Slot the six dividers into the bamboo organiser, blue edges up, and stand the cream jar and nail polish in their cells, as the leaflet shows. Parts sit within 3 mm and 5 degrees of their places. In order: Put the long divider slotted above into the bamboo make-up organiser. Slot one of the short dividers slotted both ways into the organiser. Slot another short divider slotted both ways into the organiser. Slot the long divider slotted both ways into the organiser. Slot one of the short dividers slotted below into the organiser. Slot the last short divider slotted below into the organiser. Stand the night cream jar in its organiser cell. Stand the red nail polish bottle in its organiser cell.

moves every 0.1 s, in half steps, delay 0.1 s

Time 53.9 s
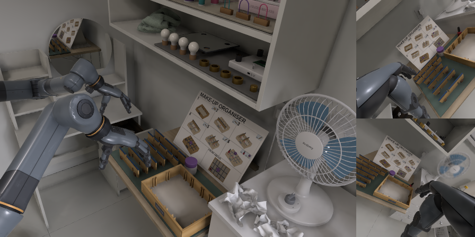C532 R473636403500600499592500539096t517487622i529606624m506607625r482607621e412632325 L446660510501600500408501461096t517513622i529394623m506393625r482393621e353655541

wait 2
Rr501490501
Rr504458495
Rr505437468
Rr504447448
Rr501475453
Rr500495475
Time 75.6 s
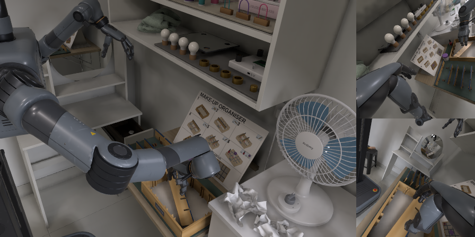C532 R514693440491599506457491590060t517508624i527585625m506585625r487540567e474606365 L443615555501600500400501500096t517513622i529394623m506393625r482393621e348623562

R502500504500538502500
R502500502500538502500
R502500502500538504500
R502500502498538504500
R502500502498538504500
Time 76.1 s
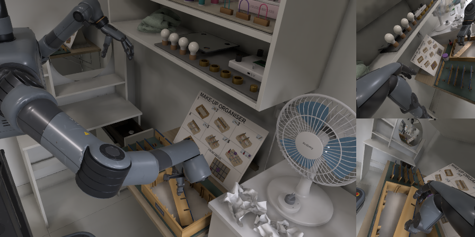C532 R515693440491599508488491599060t517508624i527585625m506585625r487540567e471603359 L443615555501600500400501500096t517513622i529394623m506393625r482393621e348623562

R504498504500538504500
R502500504498538504500e501472494
R502502502498538504500
R504500502498538504500
R504500502498538504500e497488494
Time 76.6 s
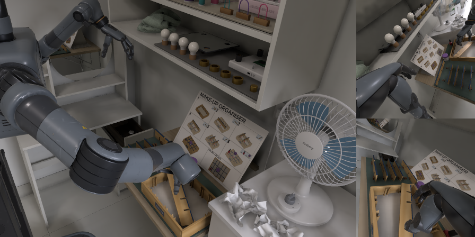C532 R516694441490599510528493596060t517508624i527585625m506585625r487540567e471596356 L443615555501600500400501500096t517513622i529394623m506393625r482393621e348623562

R500500504501536506500
R498502504501536506500
R502500502498538504500
R504500500498538504500
R506500501501538506500
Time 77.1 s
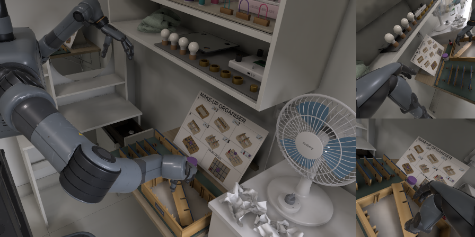C532 R516694442489599512559497581060t517508624i527585625m506585625r487540567e466601352 L443615555501600500400501500096t517513622i529394623m506393625r482393621e348623562

R506500503499540506500
R504500502499540506500
R504502502499538506500
R502504502499538506500
R502510504499538506500
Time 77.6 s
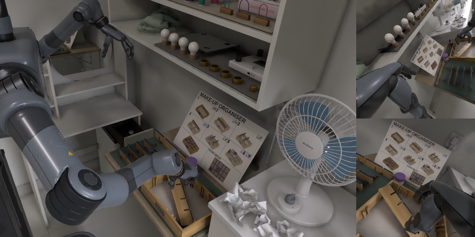C532 R517694443488598515584502554060t517508624i527585625m506585625r487540567e459613350 L443615555501600500400501500096t517513622i529394623m506393625r482393621e348623562

R502516504499536506500
R502522502498526504500
R502524500498514502500
R502518500498506500500
R500510502
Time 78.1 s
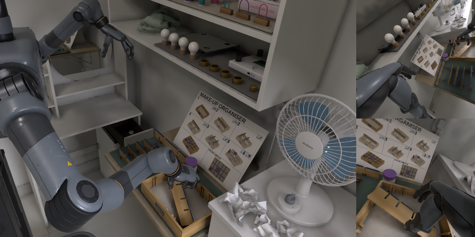C532 R518698443488598517595506530060t517508624i527585625m506585625r487540567e456622353 L443615555501600500400501500096t517513622i529394623m506393625r482393621e348623562

hold
R500502500500500500500
hold
hold
hold
R496508500
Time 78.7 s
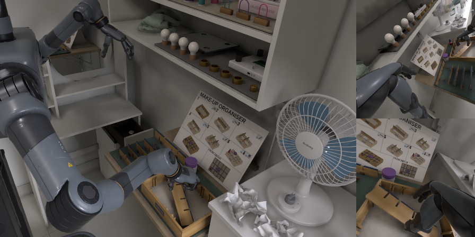C532 R518700444488598517596506529060t517508624i527585625m506585625r487540567e456623354 L443615555501600500400501500096t517513622i529394623m506393625r482393621e348623562

R494516501
R494522503500502498500
R494524503
R494524503
R496522502
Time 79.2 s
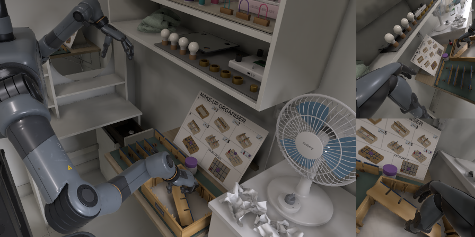C532 R517705444489598517596505528060t517508624i527585625m506585625r487540567e455626355 L443615555501600500400501500096t517513622i529394623m506393625r482393621e348623562

R498520502
R498518504
R498516504
R498514502
R498510502
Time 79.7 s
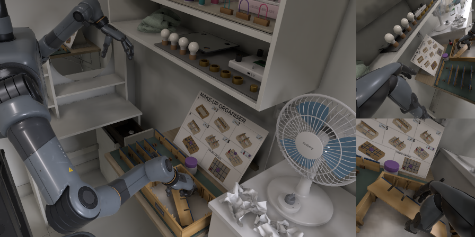C532 R516710445489598517596505528060t517508624i527585625m506585625r487540567e454630357 L443615555501600500400501500096t517513622i529394623m506393625r482393621e348623562

R498506502
R500504500
hold
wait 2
Rt500504500i500496500m500495500
hold
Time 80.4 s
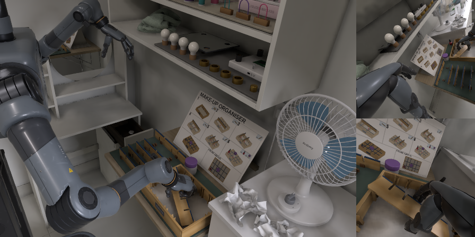C532 R516711445489598517596505528060t517508624i527585625m506585625r487540567e453631358 L443615555501600500400501500096t517513622i529394623m506393625r482393621e348623562

Rt500504500m500495500
Rt500504500i500496500m500495500
Ri500495500m500494500
Rt500504500i500495500m500494500
Rt500499500i499494500m500500499
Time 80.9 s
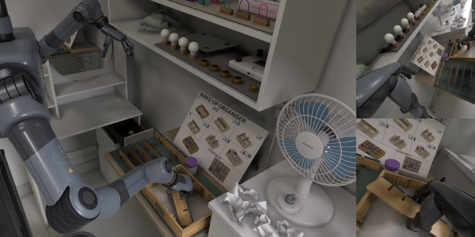C532 R516711445489598517596505528049t517513624i526579625m506578625r487540567e453631358 L443615555501600500400501500096t517513622i529394623m506393625r482393621e348623562

Ri499494499
Rt500506499i500497499m500496499
Rt501518498i500494499m500491499r500500497
Rt502528495i499490498m500487497
Rt502528494i499488497m500487496r500500497
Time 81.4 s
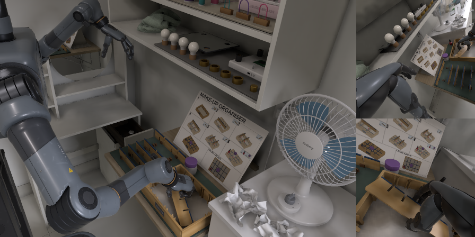C532 R516711445490598517596505528046t517513624i526575625m506576624r487540566e453631358 L443615555501600500400501500096t517513622i529394623m506393625r482393621e348623562

Rt502528494i499485497m500485496r500500497
Rr500500497
Rr500500497
Rr500500497
hold
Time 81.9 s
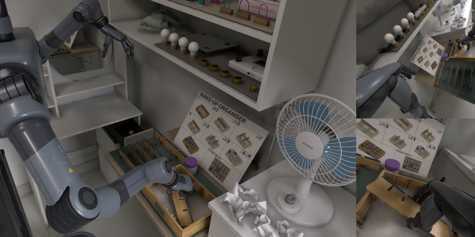C532 R516711445490598517596505528044t516514624i526575624m506575625r487540561e453631358 L443615555501600500400501500096t517513622i529394623m506393625r482393621e348623562

Rr500501497
hold
hold
Ri499486498r500501499
hold
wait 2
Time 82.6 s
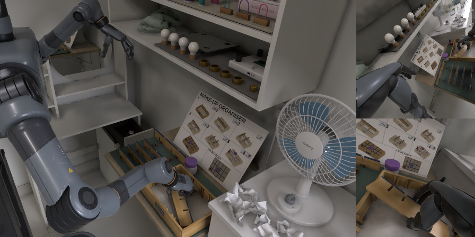C532 R516711445490598517596505528044t516514624i526575625m506575625r487542557e453631358 L443615555501600500400501500096t517513622i529394623m506393625r482393621e348623562

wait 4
R500488500
R500474498e509480489
R498454498
R494440497500496498500
R476444484495486494500
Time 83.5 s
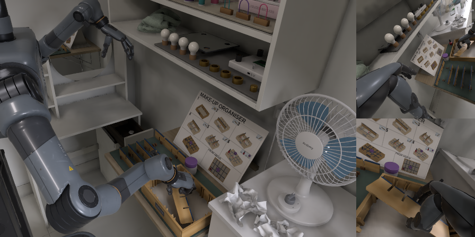C532 R516706445490598517596505528044t516514624i526575625m506575625r487542557e454627356 L443615555501600500400501500096t517513622i529394623m506393625r482393621e348623562

R456460469489476491500t504527494m500485495r500501500
R445478460487472489500
R443490458487470489500
R447500459487472491500
R456506467489476493500
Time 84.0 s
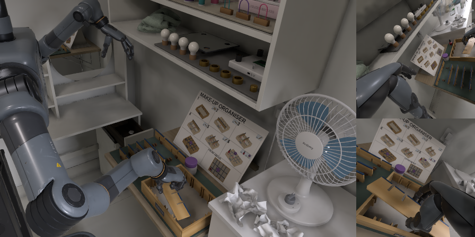C532 R505696436496600507588501547044t518514624i526575625m506575624r486543557e451616345 L443615555501600500400501500096t517513622i529394623m506393625r482393621e348623562

R472512479491484495500
R485516490496492496500
R495514494498496500500
R498508498
R500502500
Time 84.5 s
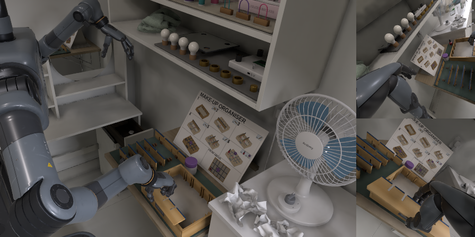C532 R498699431500600500581500558044t518514624i526575625m506575624r486543557e447613341 L443615555501600500400501500096t517513622i529394623m506393625r482393621e348623562

hold
Rt501527494i499486497
R500500500
hold
hold
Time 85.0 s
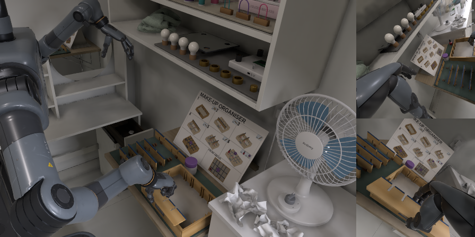C532 R498700430499600500581501558044t517514624i526575625m506575624r486543557e447613341 L443615555501600500400501500096t517513622i529394623m506393625r482393621e348623562

R500506500503500494500e494506499
R500512500507500489500
R500518498507498491500
R500518500507498491500
R502518500
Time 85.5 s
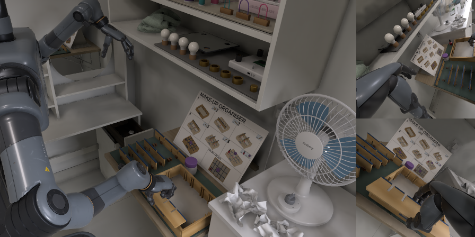C532 R499702431505600504580493559044t517514624i526575625m506575624r486543557e445615341 L443615555501600500400501500096t517513622i529394623m506393625r482393621e348623562

R500516500
R500510500
R500506500
hold
hold
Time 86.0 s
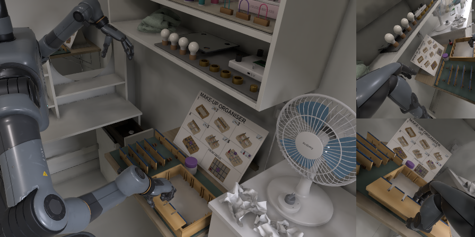C532 R499705431507600505580491559044t517514624i526574625m506575624r486543557e442619341 L443615555501600500400501500096t517513622i529394623m506393625r482393621e348623562

Rt501514498i500493499m500493498
Rt500499500i500499500m500499500
Ri500501500m500501500
R500500498t500499500i500502500m500502500
Rt500499500i500502500m500502500
R500498500t500498500i500503500m500503500
R500492500t500493500i501509500m500508500r500499504
R500484500t500496500i501508500r500499505
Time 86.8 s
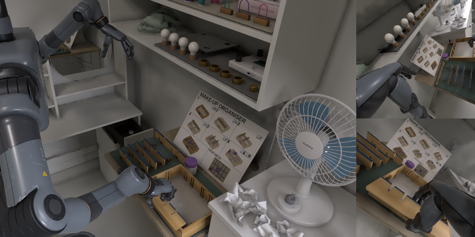C532 R499705431507600505580491559050t517511624i526577625m506578625r486543557e442619341 L443615555501600500400501500096t517513622i529394623m506393625r482393621e348623562

R500476500t500498500r500499505
R498472502t500501500r500499505
R500478500r500499504
R500484500t500501500r500499504
R500490500
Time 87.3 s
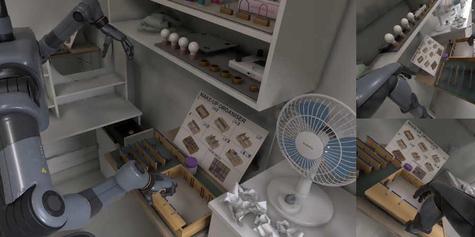C532 R499700431507600505580491559061t517508624i527585625m506585624r487541564e443615340 L443615555501600500400501500096t517513622i529394623m506393625r482393621e348623562

R500494500
hold
hold
hold
R502500504497500506500t500506500i500495500m500494500
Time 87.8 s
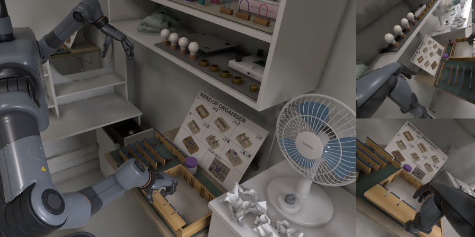C532 R499698431507600505580491559061t517508624i527585625m506585624r487541566e443614339 L443615555501600500400501500096t517513622i529394623m506393625r482393621e348623562

R507498505490500515500t500511500i499490500m500489500
R511496507482500522500t500512500i499489500m500488500
R511498509479500528500t500511500i499488500m500488500
R511498511477498533500t500510500i499494500m500495500
R511496509477498533500t500502500i499494500m500495500
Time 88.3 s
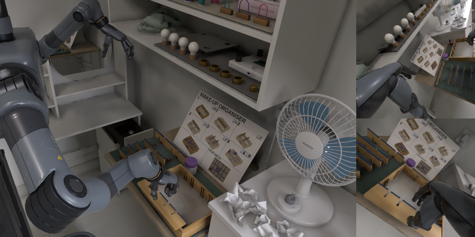C532 R501698432489599492580514558034t517521624i526572625m506571625r487541566e454610344 L443615555501600500400501500096t517513622i529394623m506393625r482393621e348623562

R511496509477500533500t500503500i500496500m500497500
R511498509477500533500i500497499m500498499
R511498509477500531500t501511497i499494498m500495498r500500498
R511500509475500531500t500501500i500499500m500499500r500500501
R511500509475500533500t501508498i500496499m500496499r500500499
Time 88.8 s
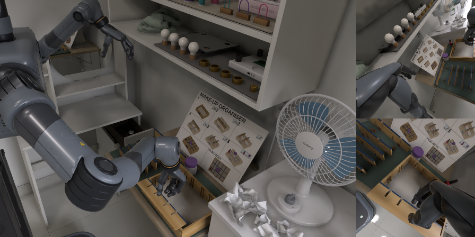C532 R503697433461587471571549552020t517529623i525565624m506566623r487541566e467609356 L443615555501600500400501500096t517513622i529394623m506393625r482393621e348623562

R511500509477498533500t500497501i500503501m500502501r500500501
R511500509477498531500
R511500509477500531500i500503501
R511502509479500528500
R509502507481500526500
